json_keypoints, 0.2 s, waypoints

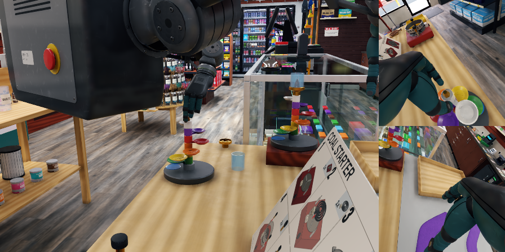R 404 -399 339, 0 0 -100, 100 0 0, 96, tips 15 -12 123, 21 106 124, 4 106 125, -13 107 122. L 416 142 201, -7 21 -98, 89 46 3, 22, tips 15 -21 124, 15 -73 125, 6 -43 74, -10 -40 66. Base. Camera -326 -595 437, 69 68 -25, 70 -71 -2
{"right": {"points": [404.0, -399.0, 459.4, 346.0, -399.0, 339.5, 462.0, -399.0, 339.4], "thumb": [14.9, -12.0, 123.1], "index": [21.1, 105.6, 124.2], "middle": [3.9, 106.3, 125.3], "ring": [-12.5, 106.7, 121.6]}, "left": {"points": [424.1, 117.4, 317.6, 434.2, 151.9, 201.2, 396.9, 132.4, 199.8], "thumb": [15.4, -20.9, 124.3], "index": [15.3, -72.9, 124.9], "middle": [5.9, -43.3, 73.8], "ring": [-10.0, -40.2, 65.9]}, "base": [0.0, 0.0, 0.000]}

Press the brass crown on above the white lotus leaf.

{"right": {"points": [404.1, -399.0, 459.5, 346.1, -399.0, 339.5, 462.1, -399.0, 339.5]}, "left": {"points": [445.9, 110.4, 345.6, 461.7, 151.7, 229.6, 408.2, 116.7, 227.5], "thumb": [15.4, -6.2, 124.3], "index": [15.3, -87.4, 124.9], "middle": [5.9, -43.3, 73.4], "ring": [-10.0, -40.5, 65.8]}}
